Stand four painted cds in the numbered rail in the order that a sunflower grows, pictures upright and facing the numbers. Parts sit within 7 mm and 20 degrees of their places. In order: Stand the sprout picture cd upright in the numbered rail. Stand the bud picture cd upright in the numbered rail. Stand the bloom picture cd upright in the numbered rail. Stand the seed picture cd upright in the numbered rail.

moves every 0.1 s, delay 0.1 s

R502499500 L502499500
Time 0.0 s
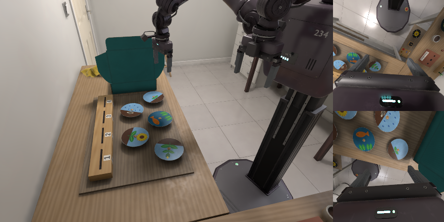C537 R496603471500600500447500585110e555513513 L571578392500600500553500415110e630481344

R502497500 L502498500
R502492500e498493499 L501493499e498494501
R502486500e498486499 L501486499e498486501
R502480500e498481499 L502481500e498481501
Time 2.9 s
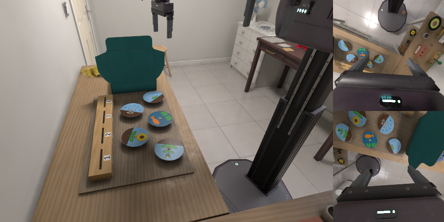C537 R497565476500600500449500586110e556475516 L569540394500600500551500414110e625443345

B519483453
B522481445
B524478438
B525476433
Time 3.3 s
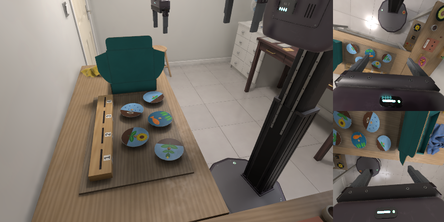C537 R494565498500600500462500593110e559475529 L554540408500600500538500408110e604443350

B527474429
B529473425
B530471422
B530471421
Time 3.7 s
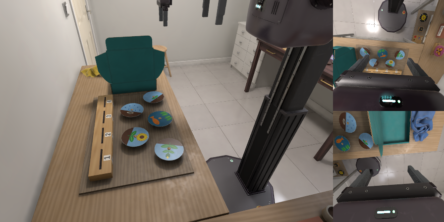C537 R498565533500600500483500599110e569475549 L537540431500600500517500401110e573443364

B530471421
B529472423
B528473426
B527474429
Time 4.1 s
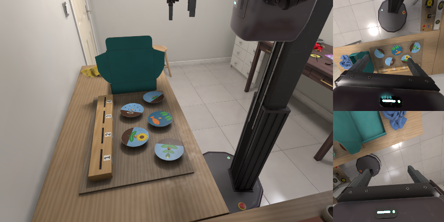C537 R511565569500600500507500600110e584475567 L524540461500600500493500400110e543443387

B525476434
B523479440
B520481447
B518484455
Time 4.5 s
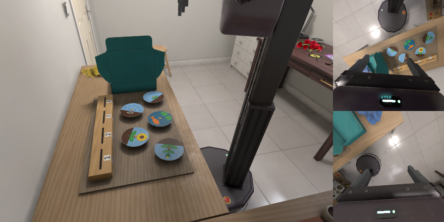C537 R529565597500600500528500596110e599475580 L520540488500600500472500404110e523443411

B514487464
B511491473
B507494483
B503498492
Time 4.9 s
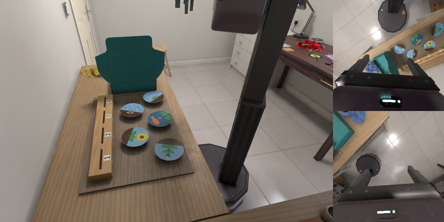C537 R541565610500600500539500592110e609475585 L520540504500600500461500408110e513443427

hold
hold
hold
hold
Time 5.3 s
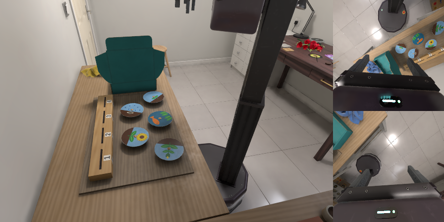C537 R543565611500600500540500592110e611475586 L520540505500600500460500408110e512443429

hold
L498502498500500500460
L493506493500498500460
L484516487501493498460
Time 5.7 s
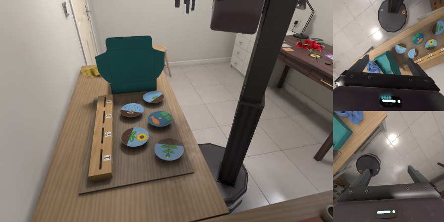C537 R543565612500600500540500592110e610475586 L519540505500600500460500408110e512443429

L476527483502487495500
L470538480502479493460
L468546480502473491460
L470550481501469489467
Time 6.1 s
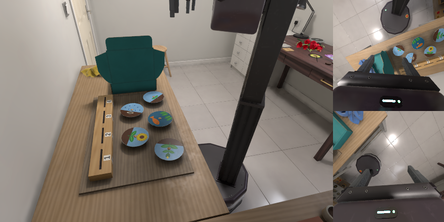C537 R543565611500600500540500592110e610475586 L509552499507600502479504402073e502449425

L473550483499467488500
L475550484498466487500e462547486
L476550483497466486500e461560479
L476550483495466486500e467566478
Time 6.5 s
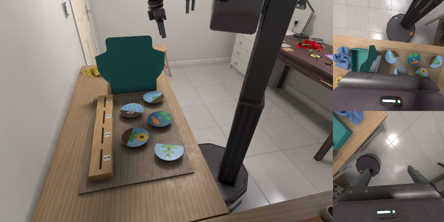C537 R543565612500600500540500592110e611475586 L496574492523597508530501404040e484467419

L476551483493466485500e477560484
L477550485492467484500e485553491
L479549486491468484500e490552494
L480549487490469484500
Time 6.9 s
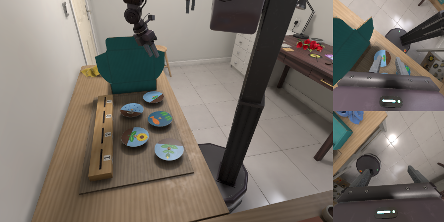C537 R543565611500600500540500592110e611475586 L485597485540591515571480433040e473493411

L480548487489470483500
L481544487488473484500
L483541488488476485500
L485537490489479486500
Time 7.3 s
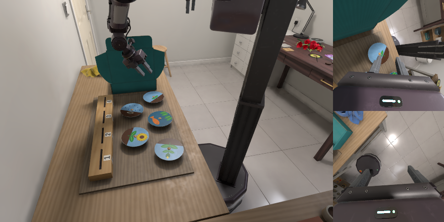C537 R543565611500600500540500592110e611475586 L476619480554582520584451476040e471513413

L487534491489481488500
L488530492490484489500
L490527493492487491500
L492522494493490493500
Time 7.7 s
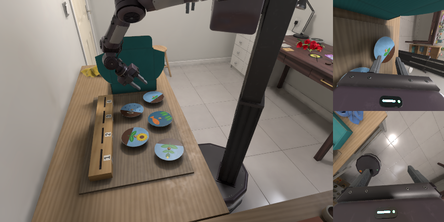C537 R543565611500600500540500592110e611475586 L469634476564573524574433510040e473529424

L494518495495492495500
L496513496497495497500
L498508497498497498500
L500504498
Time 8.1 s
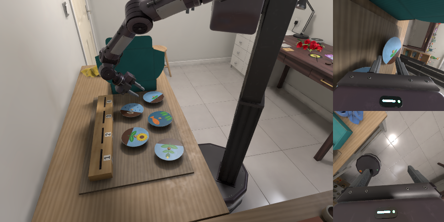C537 R543565611500600500540500592110e611475586 L466643475567569526565428524040e478539433

hold
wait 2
L501499499
L502500499
L507504500
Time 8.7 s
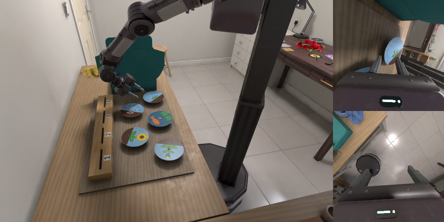C537 R543565611500600500540500592110e611475586 L466644475567569526564428525040e479541435

L513509502
L516513502
L517514503
L514512503500499501500
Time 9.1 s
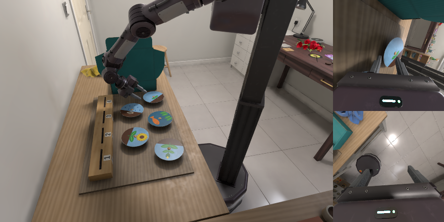C537 R543565611500600500540500592110e611475586 L470648476567569526564428525040e480543434

L511509502
L508501501
L506494501
L503488500
